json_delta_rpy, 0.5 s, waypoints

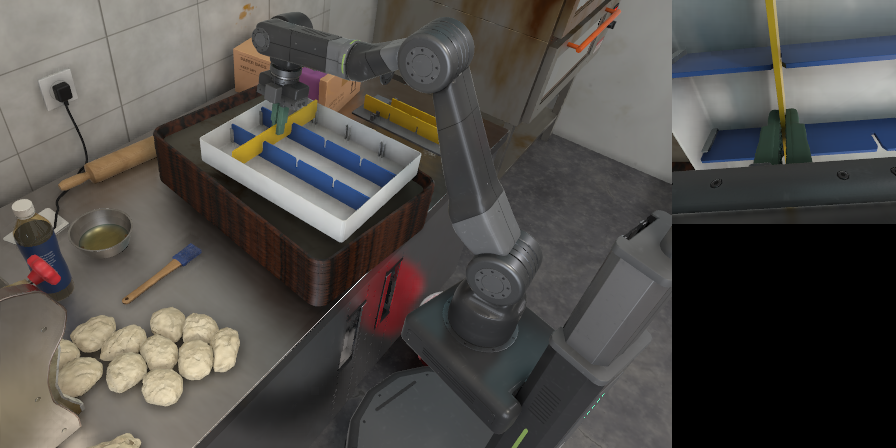R 630 157 1027, -5 17 -98, -96 -27 0, 3. Base. Camera -266 757 1766, 53 -48 -69, -61 -79 8

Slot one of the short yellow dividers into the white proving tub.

{"arm": {"position": {"x": 0.1, "y": 0.0, "z": -19.6}, "grip": 0.00}}
